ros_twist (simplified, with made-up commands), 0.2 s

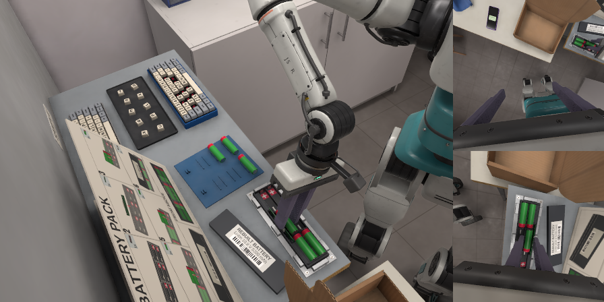R 407 -304 31, 23 -13 -96, 84 -47 27, 25. L 291 92 325, 0 0 -100, 0 -100 0, 128. Base. Camera 766 -168 719, -51 -39 -77, -52 85 -8

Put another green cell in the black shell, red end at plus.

right_twist: {linear: {x: -0.001, y: -0.002, z: 0.008}, angular: {x: 0.01, y: 0.01, z: 0.00}}
right_gripper: {position: 0.030}
left_twist: {linear: {x: 0.000, y: 0.000, z: 0.000}, angular: {x: 0.00, y: 0.00, z: 0.00}}
left_gripper: {position: 0.128}
cmd_vel: {linear: {x: 0.000, y: 0.000}, angular: {z: 0.00}}
